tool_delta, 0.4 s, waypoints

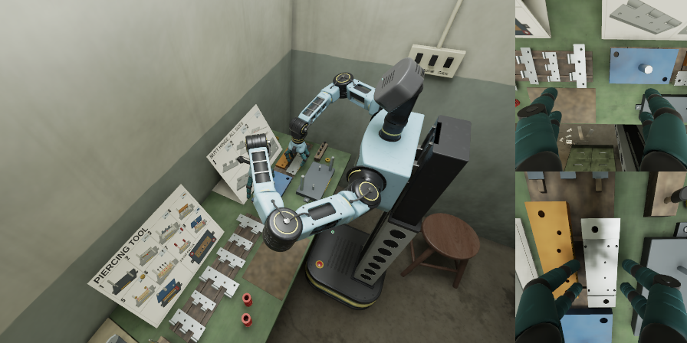R 132 952 898, 0 100 0, 87 0 -50, 55, tips 19 -36 131, 19 36 131, -19 36 131, -19 -36 132. L -46 781 608, 0 100 0, 49 0 87, 112, tips 19 66 131, 19 -66 131, -19 -66 131, -19 66 131. Base. Camera 1002, -6 75 66, 100 8 0

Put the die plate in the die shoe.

R500500524501500500501t500500500i500500500m500500500r500500500 L500500500500500500500 B500500500
